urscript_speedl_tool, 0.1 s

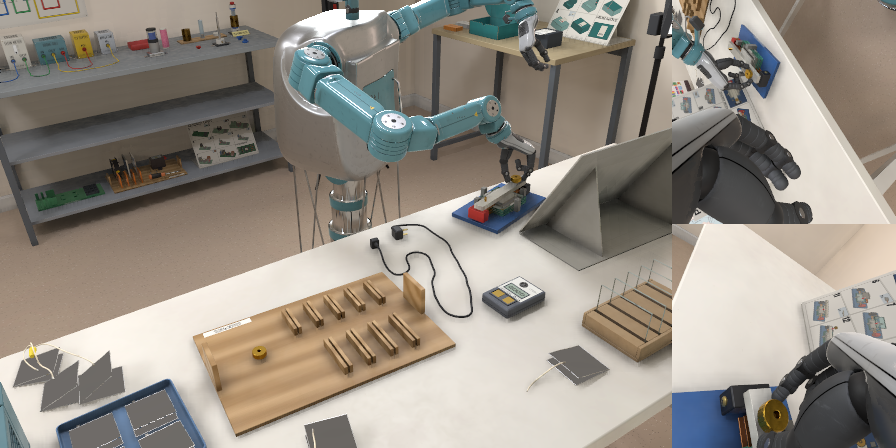R 441 714 1441, 0 100 0, 100 0 -3, 17, tips 12 25 125, 20 68 126, 7 45 70. L 603 514 1810, 68 73 -6, 46 -36 81, 22, tips 15 -28 124, 24 -65 125, 7 -66 125. Base. Camera 785, -3 50 87, 100 6 0

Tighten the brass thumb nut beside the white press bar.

speedl(in_tool([0.000, 0.000, 0.000, 0.00, 0.00, 0.00]), a=5) # right
rq_move(238) # right
set_thumb([-0.016, 0.026, -0.004]) # right
set_index([0.015, -0.027, -0.004]) # right
set_middle([0.000, 0.000, 0.000]) # right
speedl(in_tool([0.000, 0.000, 0.000, 0.00, 0.00, 0.00]), a=5) # left
rq_move(197) # left
set_thumb([0.000, 0.000, 0.000]) # left
set_index([0.000, 0.000, 0.000]) # left
set_middle([0.000, 0.000, 0.000]) # left
set_base([0.000, 0.000, 0.00])
